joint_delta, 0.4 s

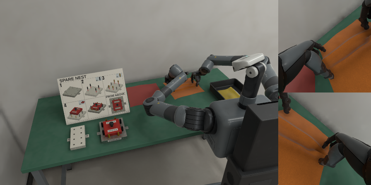R joints 98 39 -105 62 -90 43 -135, 718 -50 836, 1 0 -100, 100 8 1, 23, tips 17 19 123, 26 74 125, 6 44 73, -13 41 65. L joints 58 47 -53 93 42 -76 60, 695 150 854, 0 0 -100, -100 -10 0, 58, tips 17 4 124, 28 -96 125, 6 -44 75, -13 -41 67. Torso joints 521. Base. Camera -635 560 1778, 81 -10 -58, -16 -99 -6

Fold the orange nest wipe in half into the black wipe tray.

R498498499498500499499498t500501500i499499500m500500500r500500500 L491508501523492492509501t500501500i500500500m500500500r500500500 B500500500
